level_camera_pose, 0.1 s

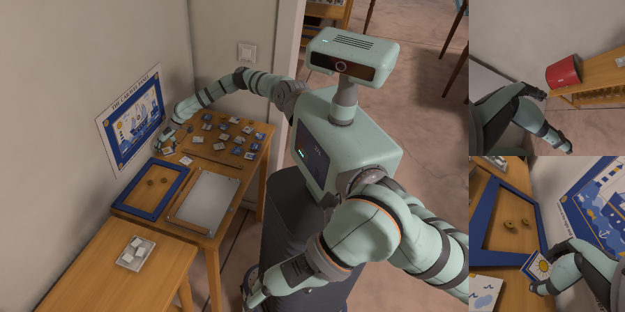R -296 1026 1100, 0 100 1, -90 0 -44, 45, tips 13 9 104, 17 66 105, 3 67 105. L 68 517 219, 0 100 0, 95 0 31, 81, tips 13 10 103, 18 -89 104, 3 -90 105. Base. Camera 1092, 0 70 72, 100 0 0
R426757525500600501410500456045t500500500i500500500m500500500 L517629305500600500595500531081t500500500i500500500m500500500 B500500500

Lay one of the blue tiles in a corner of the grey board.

R428757519500600501426500432030t501521497i500486498m500493498
